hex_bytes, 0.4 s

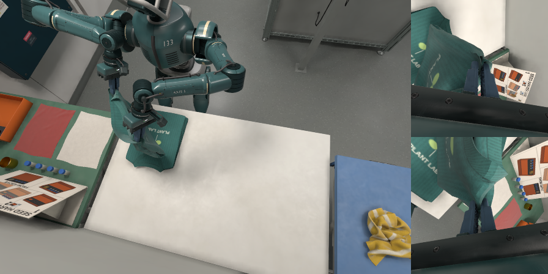R -433 699 488, -31 85 -43, -51 -53 -68, 7. L -298 694 267, -35 85 -40, -55 -53 -64, 6. Base. Camera 1886, -6 93 35, 100 6 0

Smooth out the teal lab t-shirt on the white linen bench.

800800800800800800EEE800800800800800800F207E49877E6
